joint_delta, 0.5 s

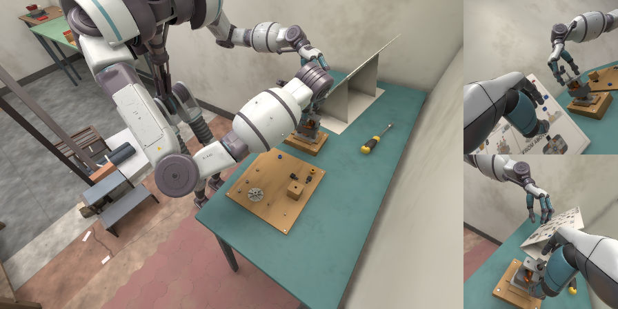R joints 72 18 -62 102 74 -71 -20, 571 187 959, -6 7 -100, 0 100 7, 53, tips 22 8 153, 21 108 155, 8 54 93. L joints -15 40 29 126 95 -37 -48, 498 394 958, 53 -31 -79, -67 41 -61, 40, tips 21 -28 153, 30 -89 155, 6 -89 154. Torso joints 507. Base. Camera 802 -479 1524, -48 45 -76, 78 62 -12

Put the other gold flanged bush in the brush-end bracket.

R489567536598390547573480t500514500i501485500m500500500 L500500500501498501502501t500500500i500500500m500500500
